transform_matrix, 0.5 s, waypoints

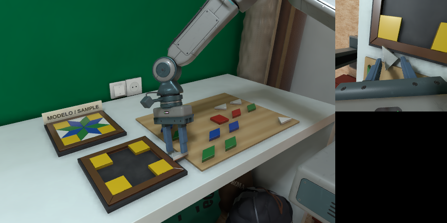R 471 268 36, -35 10 -93, 91 27 -31, 43. Base. Camera 14 617 418, 74 -52 -42, -57 -82 0
matrix: -0.224 0.910 -0.348 0.471 0.957 0.273 0.098 0.268 0.184 -0.312 -0.932 0.036; gripper: 0.043
base: 0.000 0.000 0.000

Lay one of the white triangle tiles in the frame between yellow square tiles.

matrix: -0.224 0.911 -0.348 0.469 0.957 0.273 0.098 0.269 0.184 -0.311 -0.933 0.027
base: 0.000 0.000 -0.001
